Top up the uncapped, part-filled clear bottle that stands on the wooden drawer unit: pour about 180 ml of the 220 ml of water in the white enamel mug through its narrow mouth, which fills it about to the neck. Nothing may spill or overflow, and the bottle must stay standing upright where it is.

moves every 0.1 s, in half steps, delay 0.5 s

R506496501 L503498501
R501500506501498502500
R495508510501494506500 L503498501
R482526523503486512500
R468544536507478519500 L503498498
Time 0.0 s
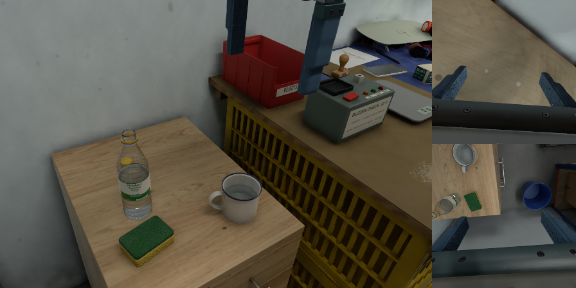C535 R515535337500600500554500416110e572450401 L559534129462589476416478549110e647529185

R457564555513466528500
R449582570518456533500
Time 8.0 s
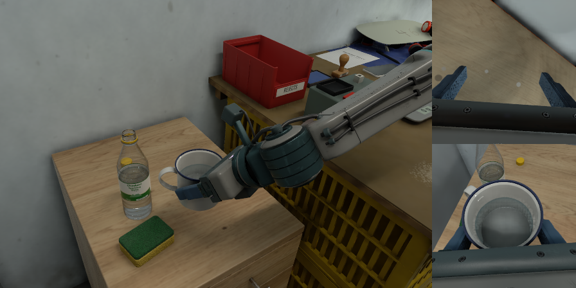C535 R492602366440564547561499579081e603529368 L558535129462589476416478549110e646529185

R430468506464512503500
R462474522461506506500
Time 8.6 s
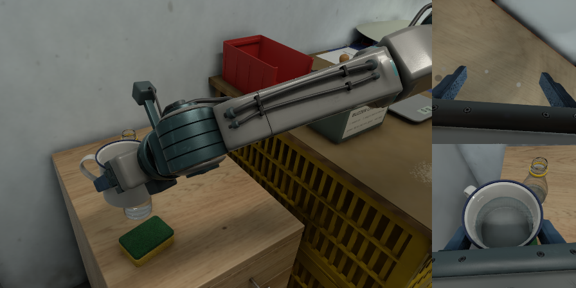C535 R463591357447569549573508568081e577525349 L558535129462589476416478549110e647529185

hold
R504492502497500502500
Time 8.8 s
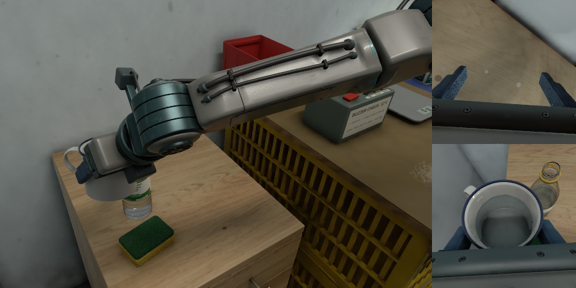C535 R458589358448574541575517565081e573522351 L558535128462589476416478549110e647529185

hold
hold
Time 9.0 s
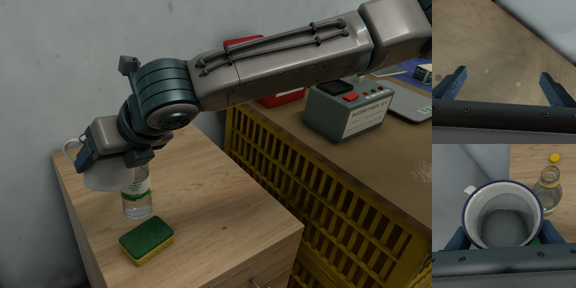C535 R457588362446578533574525562081e573520356 L559534129462589476416478549110e647529185

hold
R504494500
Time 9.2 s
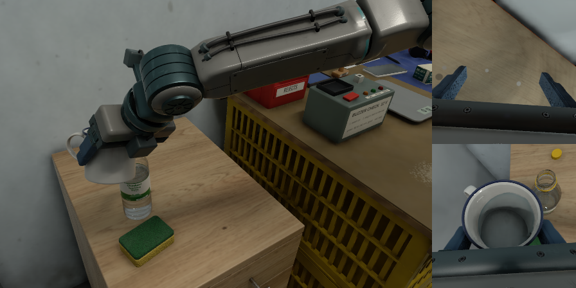C535 R458587363446579528574529560081e574518360 L559534129462589476416478549110e647529185

hold
hold
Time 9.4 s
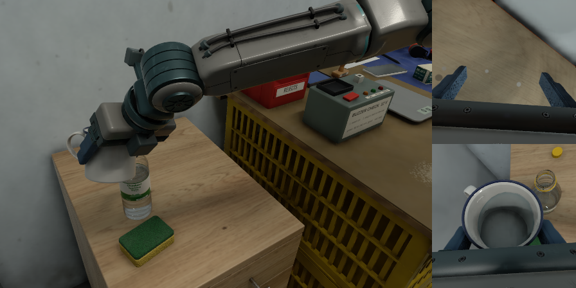C535 R458587363446579527574530560081e574518360 L558535129462589476416478549110e647529185

R505494497
hold
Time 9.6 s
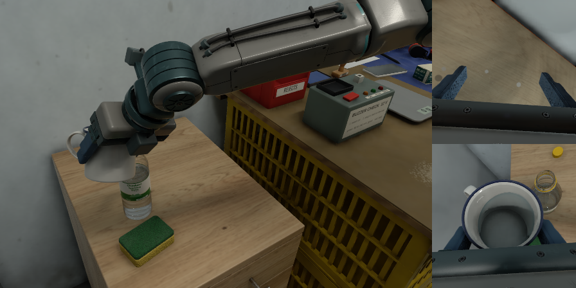C535 R458587364445579527574531560081e574518361 L558535129462589476416478549110e647529185

hold
hold
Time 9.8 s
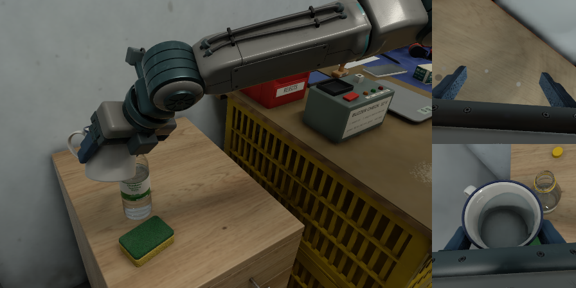C535 R458587364445579527574531560081e574518361 L559534129462589476416478549110e647529185

hold
hold
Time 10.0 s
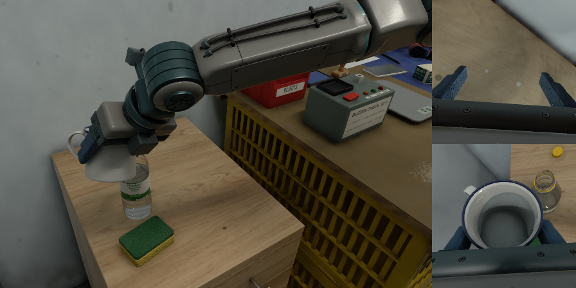C535 R458587364445579527574530560081e575518361 L558535129462589476416478549110e647529185

hold
hold
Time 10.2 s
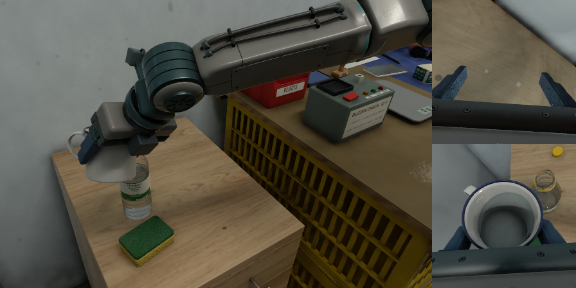C535 R458587363445579527574530560081e575518361 L558535129462589476416478549110e647529185

hold
R505492504497500499500
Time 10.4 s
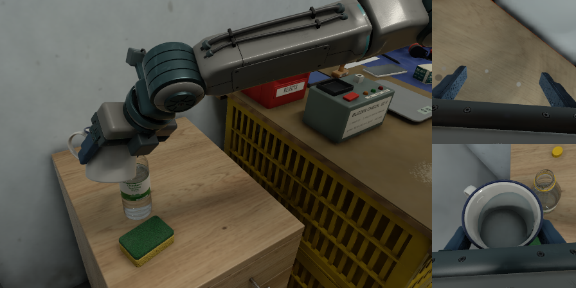C535 R458587364445579527574530560081e575518361 L559535129462589476416478549110e647529185

R504492507494500501500
R504492514489500502500
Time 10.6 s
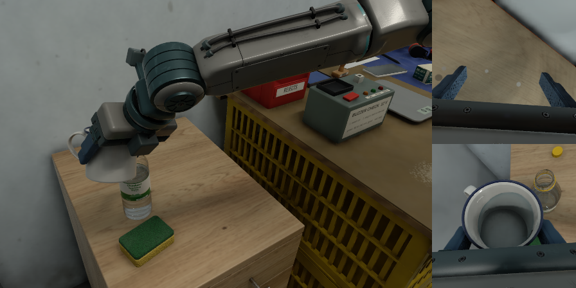C535 R458587363445579527574530560081e575518361 L559535129462589476416478549110e647529185

R505492516487500501500
R506490517487500501500
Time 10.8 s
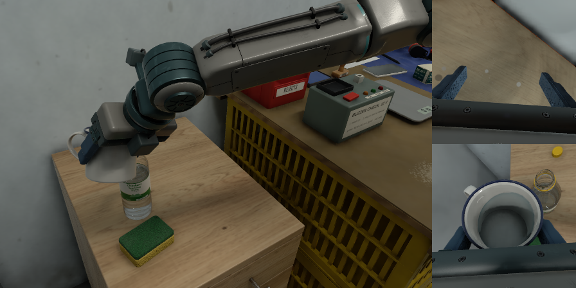C535 R458587363445579527574530560081e575518361 L559535129462589476416478549110e647529185

R505490516489500502500
R505492511492500503500
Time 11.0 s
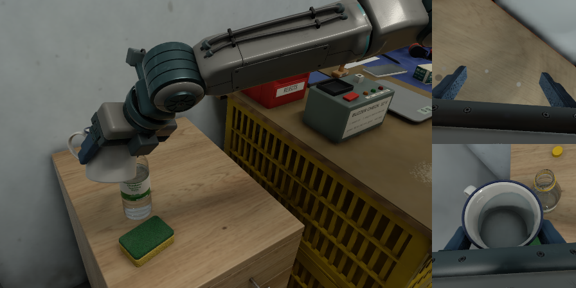C535 R458587364446580527574531560081e575518361 L559535129462589476416478549110e647529185

R504492507492500503500
R505486504482500502500
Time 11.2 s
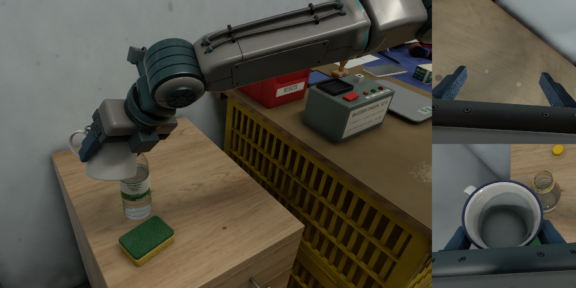C535 R458587365445580524574533559081e575517363 L558535129462589476416478549110e647529185

R506480501469500503500
R503472498461500506500
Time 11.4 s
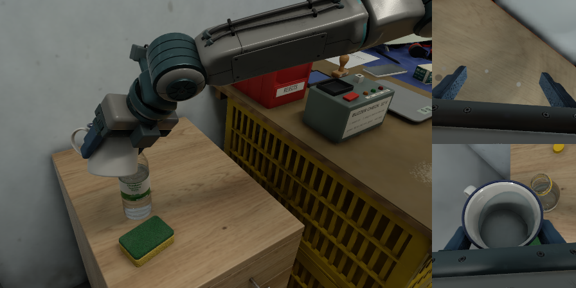C535 R458587366445581521574535557081e575516365 L559535129462589476416478549110e647529185

R504470495461500506500
R503472493472500504500
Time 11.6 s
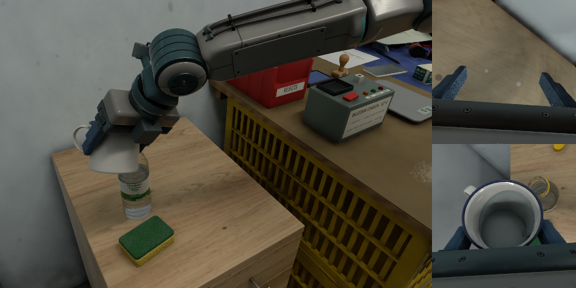C535 R458587368445581518574537556081e575515366 L559535129462589476416478549110e647529185

R501480494483500503500
R501486494489500502500
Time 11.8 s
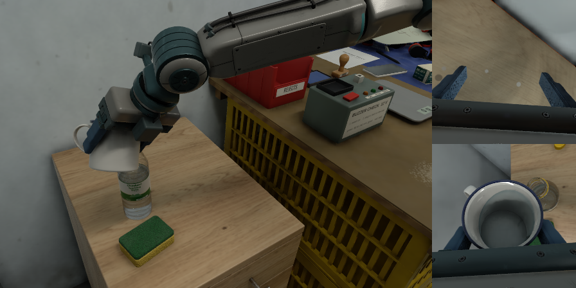C535 R459587368444582515574540555081e576514368 L558535129462589476416478549110e647529185

R502488496492500503500
R503488498492500503500
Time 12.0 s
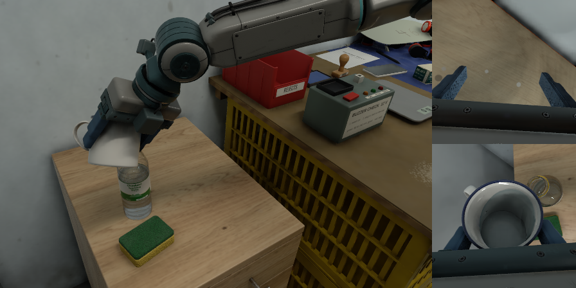C535 R459585368443582505573547549081e576512372 L558535129462589476416478549110e647529185

R503490498492500503500
R503490498491500501500
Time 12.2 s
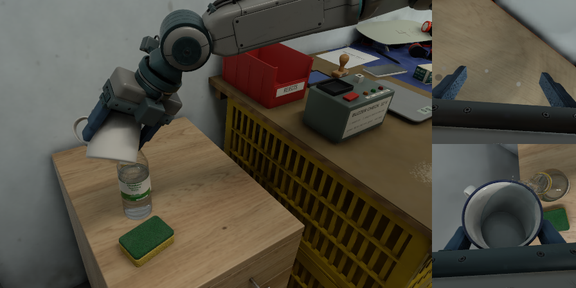C535 R459583368442582496572553544081e577509375 L559534129462589476416478549110e647529185

R505490497491500501500
hold
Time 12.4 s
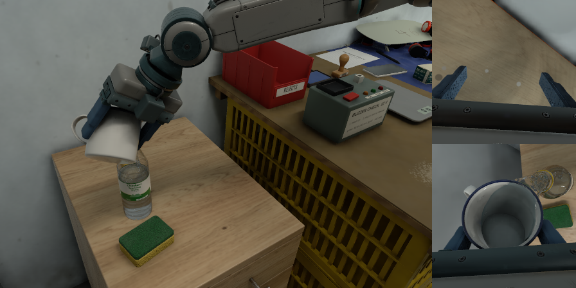C535 R458582367442581494572555542081e577509375 L559535129462589476416478549110e647529185

R505490497494500501500
R503490498492500503500
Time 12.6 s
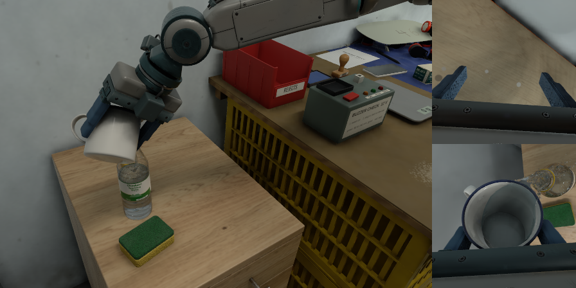C535 R458582367441581492572557540081e577508376 L558535129462589476416478549110e647529185

R503490498491500501500
R503490498494500501500
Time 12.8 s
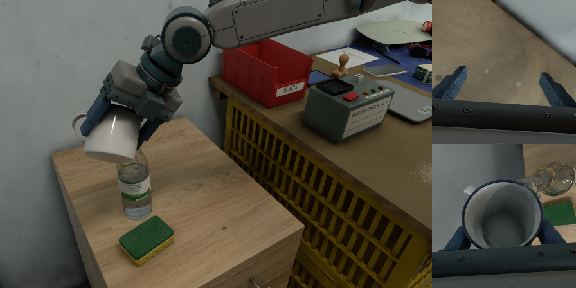C535 R458581367441580489572558539081e577508376 L559534129462589476416478549110e647529185

R503490498494500501500
R503490498494500501500
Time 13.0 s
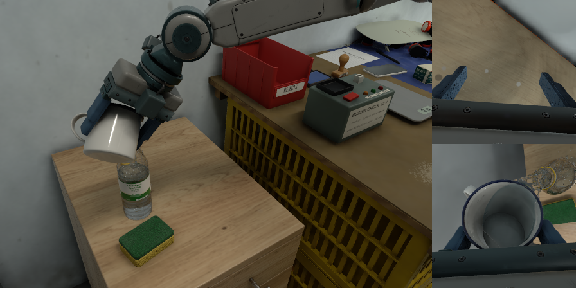C535 R458581367441580487572559538081e577508377 L558535129462589476416478549110e647529185

R503490498494500501500
R503492501494500501500
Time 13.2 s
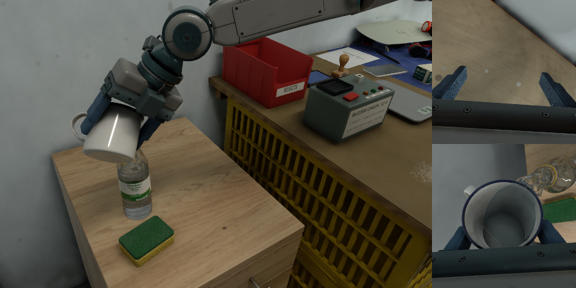C535 R458581366441579486571560536081e577507377 L558535129462589476416478549110e647529185

R503492501494500501500
R503492501494500501500
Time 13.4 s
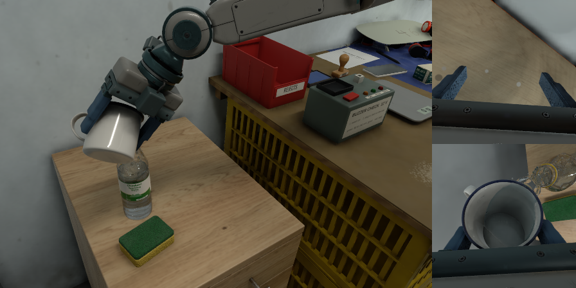C535 R458580366441579484571561535081e577507378 L559535129462589476416478549110e647529185

R504492500494500501500
R504492500494500501500
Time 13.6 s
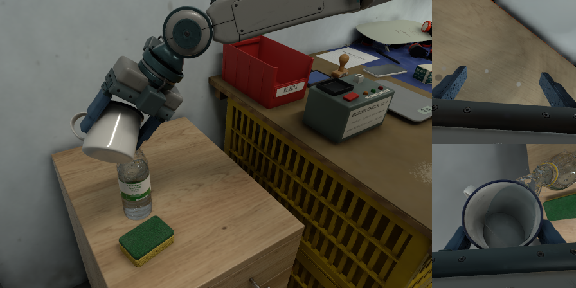C535 R458580366440578482571562534081e577507378 L559535129462589476416478549110e647529185

R504492500494500501500
R504492500494500501500
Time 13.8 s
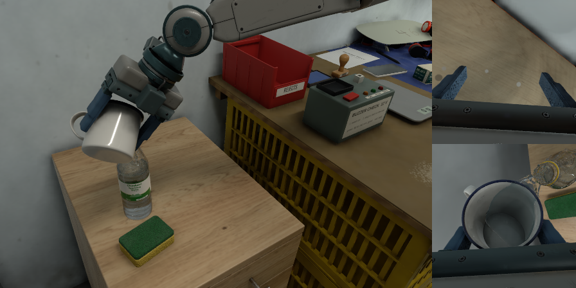C535 R458580366440578481571563532081e577507378 L559535129462589476416478549110e647529185

R504492500494500501500
R503492498494500501500
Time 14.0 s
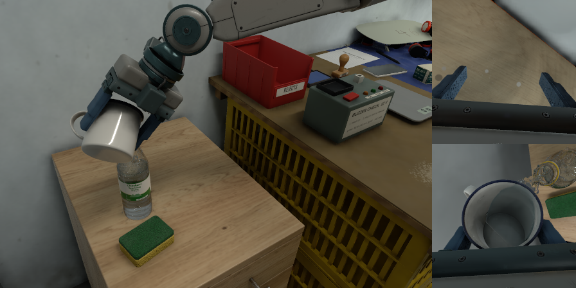C535 R458580366440577479571563531081e577506378 L559535129462589476416478549110e647529185

R503492501494500501500
R503492501494500501500
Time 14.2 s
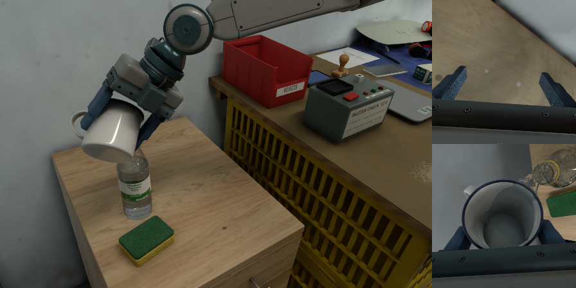C535 R458580366440577478571564530081e577506379 L559535129462589476416478549110e647529185

R503492501494500501500
R503492498494500501500
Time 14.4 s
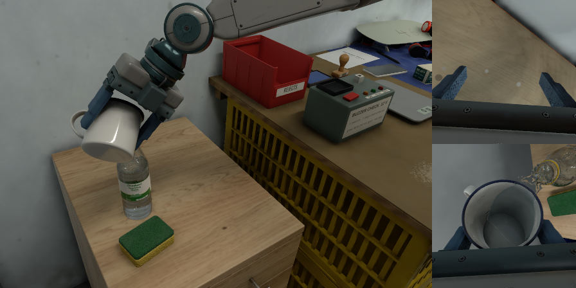C535 R458579366440576476570565529081e577506379 L559535129462589476416478549110e647529185

R504492500494500501500
R504492500493500500500
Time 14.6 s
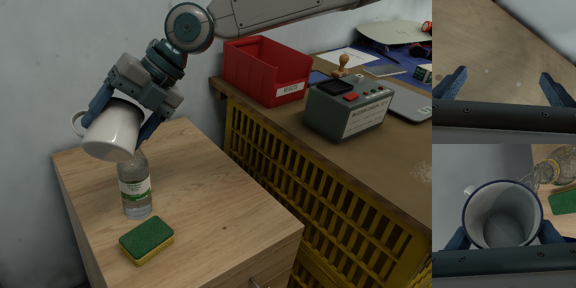C535 R458579366439575475570566527081e577506379 L559535129462589476416478549110e647529185

R504492500494500501500
R503492501494500501500
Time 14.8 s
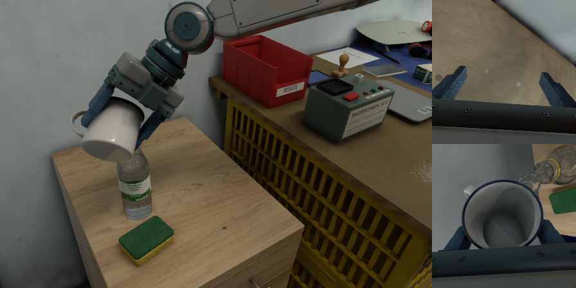C535 R458579367439575473570566526081e577506379 L559535129462589476416478549110e647529185

R503494501494500501500
R503492501494500501500
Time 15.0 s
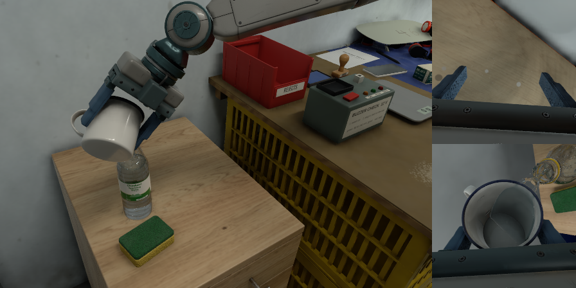C535 R458579366439574472570567525081e577506379 L559535129462589476416478549110e647529185

R504492500494500501500
R506492501494500501500
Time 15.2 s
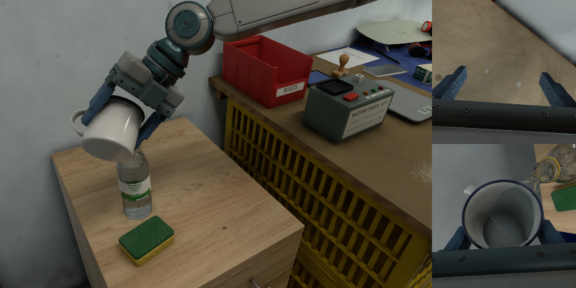C535 R458579367439573470570568523081e577506379 L559535129462589476416478549110e647529185

R506492501494500501500
R503492501494500501500
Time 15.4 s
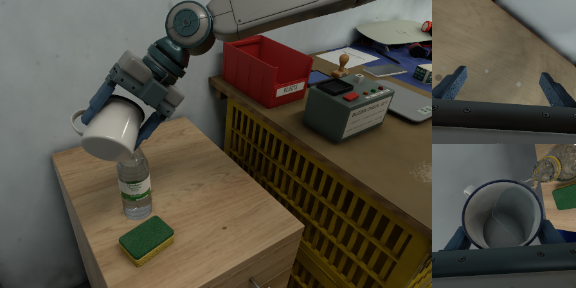C535 R458578367439572469570568522081e577505379 L559535129462589476416478549110e647529185

R503494501494500501500
R503492501494500501500
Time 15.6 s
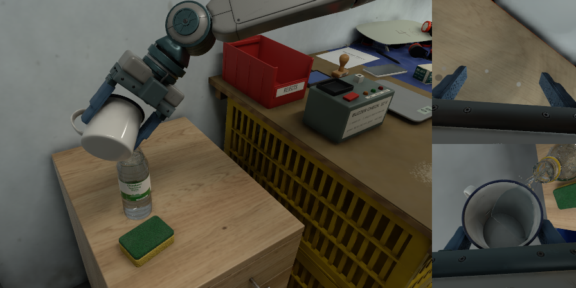C535 R458578367438572467569569520081e577505379 L559535129462589476416478549110e647529185

R504492500494500501500
R506492501494500501500
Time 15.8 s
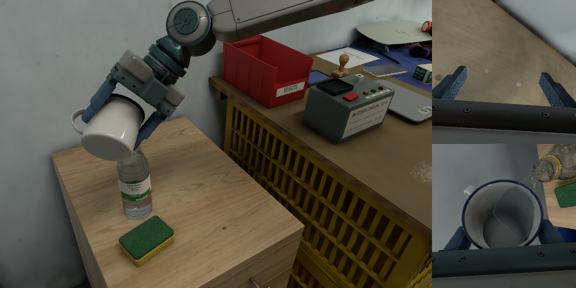C535 R458578367438571466569570519081e577505379 L559535129462589476416478549110e647529185

R506494501493500500500
R504494502
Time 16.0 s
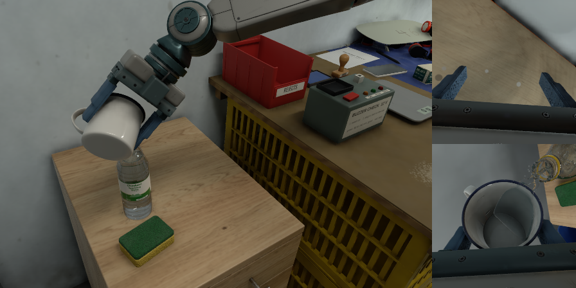C535 R458578367438570464569570518081e577505379 L559535129462589476416478549110e647529185

R503492501494500501500
R502492499494500501500
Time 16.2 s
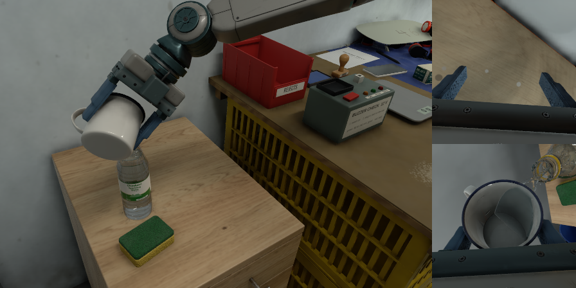C535 R458578367438569463569571516081e576505379 L559535129462589476416478549110e647529185

R503492501494500501500
R503492501494500501500
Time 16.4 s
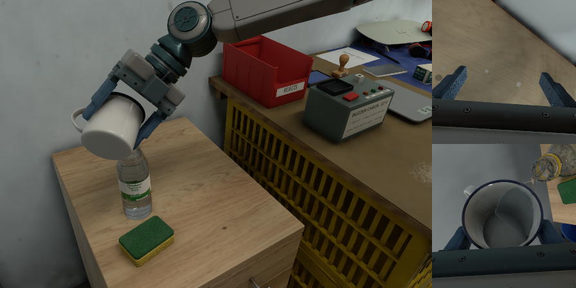C535 R458578367438568462569571515081e577505379 L559535129462589476416478549110e647529185

hold
R503498498507500500500
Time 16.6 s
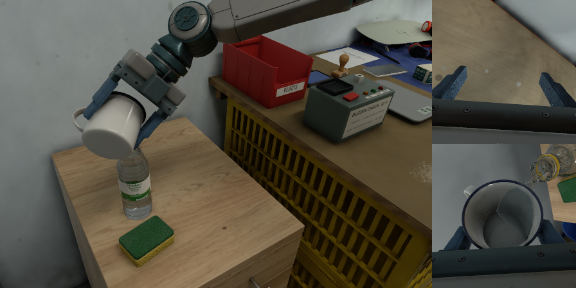C535 R459578367438568460569571513081e576505379 L559535129462589476416478549110e647529185

R504506495521500496500
R505512492533500496500
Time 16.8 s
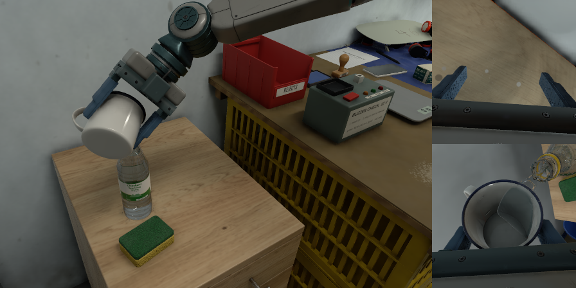C535 R458577367438567459569572512081e576505379 L559535129462589476416478549110e647529185

R503514493540500496500
R504516495543500497500
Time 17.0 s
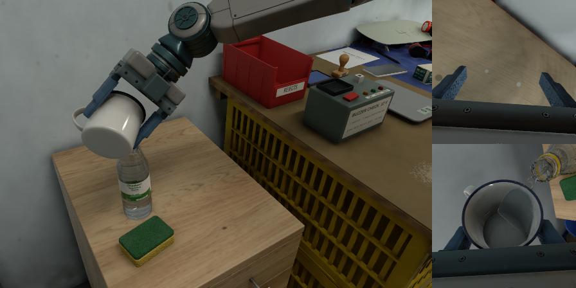C535 R458577368437566458568572511081e576505378 L559535129462589476416478549110e647529185

R502514496540500496500
R502506499527500497500
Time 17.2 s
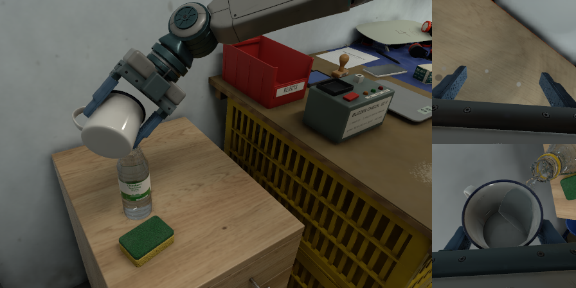C535 R458577368437566458568572511081e576505378 L559535129462589476416478549110e647529185

R502498499513500499500
hold
